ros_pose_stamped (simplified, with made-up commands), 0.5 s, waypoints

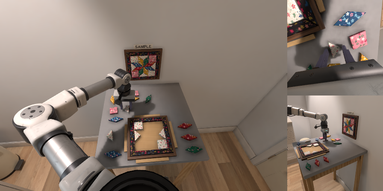R 758 58 27, -1 1 -100, 8 100 1, 44. Base. Head -4 46. Camera 250 -6 641, 70 -5 -72, -8 -100 0
pose: {position: {x: 0.7575, y: 0.0582, z: 0.0271}, orientation: {x: -0.038, y: -0.999, z: -0.005, w: 0.006}}
gripper: {position: 0.0436}
base: {forward: 0.0000, left: 0.0000, turn_left: 0.000}
head: {pan: -0.077, tilt: 0.799}

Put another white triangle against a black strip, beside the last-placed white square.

pose: {position: {x: 0.7583, y: 0.0585, z: 0.0214}, orientation: {x: -0.038, y: -0.999, z: -0.005, w: 0.002}}
gripper: {position: 0.0266}
base: {forward: 0.0001, left: 0.0000, turn_left: 0.000}
